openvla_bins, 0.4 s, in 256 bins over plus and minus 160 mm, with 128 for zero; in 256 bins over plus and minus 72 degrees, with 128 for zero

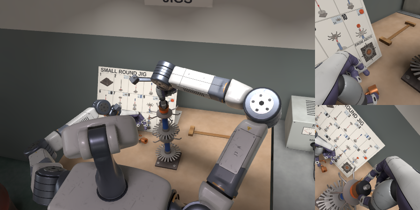R 24 -11 1186, 8 78 62, 2 -63 78, 15, tips 14 26 124, 16 68 125, 7 44 66, -9 41 58, -21 40 53. L -78 122 1457, 48 86 20, -68 50 -53, 25, tips 15 -19 124, 15 -75 125, 6 -44 74, -10 -41 66, -21 -39 60. Base. Camera 1075, -8 -78 -63

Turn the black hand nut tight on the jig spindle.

129 128 128 135 195 182 1 128 128 128 128 128 128 128 128 127 128 129 127 128 128 127 128 128 128 128 128 128 68 128 128 128 128 128 128 128 128 128 128 128 128 128 128 128 128 128 128
